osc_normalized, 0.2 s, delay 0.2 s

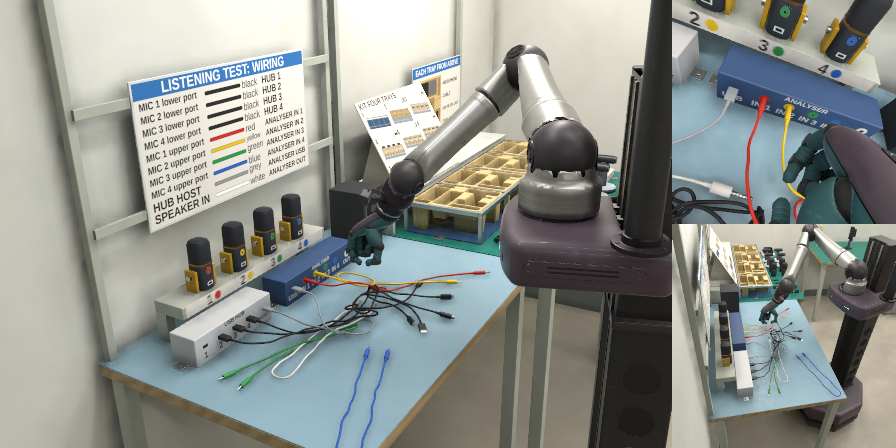R 464 -163 88, -3 26 -96, 85 -51 -16, 7, tips 17 31 106, 18 62 108, 6 43 74, -10 40 66, -22 39 60. Base. Camera 123 1210 729, 26 -90 -35, -96 -27 -4

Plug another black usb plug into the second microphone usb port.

[-0.092, 0.035, 0.006, -0.013, -0.016, 0.335, 0.86, 0.000, 0.000, 0.000, 0.000, 0.000, 0.000, 0.000, 0.000, 0.000, 0.000, 0.000, 0.000, 0.000, 0.000, 0.000, 0.000, 0.000, 0.000]
